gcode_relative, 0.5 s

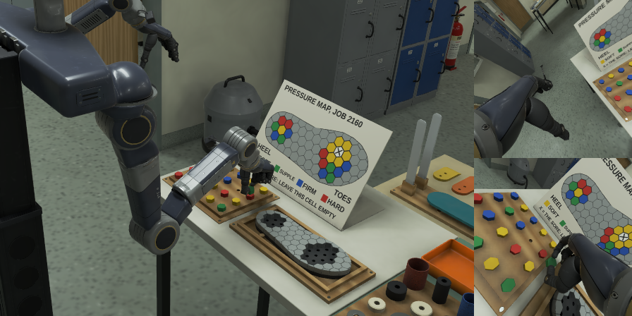R 510 -149 913, 1 0 -100, 94 35 1, 8, tips 18 30 107, 20 61 108, 6 45 64, -10 43 57, -22 41 52. L 473 251 1170, 0 0 -100, -100 0 0, 96, tips 15 12 123, 21 -106 124, 4 -106 125, -13 -107 122, -28 -104 102. Base. Camera -508 -1211 1846, 58 65 -49, 76 -64 6

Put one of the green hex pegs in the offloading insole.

T1 G91 G1 X-31.4 Y-100.1 Z-4.2 A0.3 B-0.8 C6.1 S0.0
T2 G91 G1 X-0.2 Y-0.3 Z0.1
